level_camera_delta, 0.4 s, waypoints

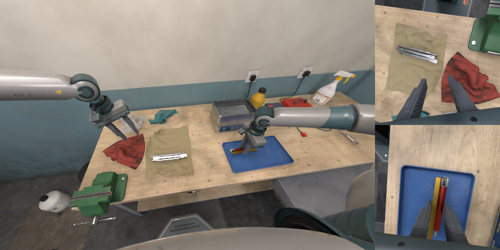R 314 619 366, 0 100 0, -14 0 99, 26. L -268 468 357, 21 98 3, -86 20 -47, 49. Base. Head -8 48. Camera 1580, 0 75 67, 100 0 0

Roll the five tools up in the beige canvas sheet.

R321483497500500500498 L499501500500500500500 B500500500
